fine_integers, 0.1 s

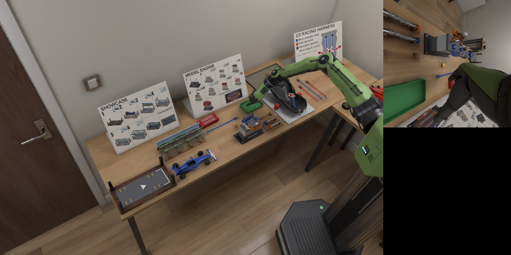R 415 -660 132, 44 -51 -74, 53 81 -25, 64, tips 15 -8 124, 15 99 126, 6 43 74, -10 40 66. Base. Camera 940 614 1447, -8 -63 -77, -99 12 0
41510,-65965,13185,5981,24106,-5606,6433,1523,-797,12430,1483,9942,12567,612,4329,7398,-981,4028,6599,0,0,0

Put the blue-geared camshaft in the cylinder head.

41674,-66087,10787,5952,24131,-5536,6385,1447,-715,12455,1488,10002,12541,613,4307,7417,-980,4027,6608,3,0,-2
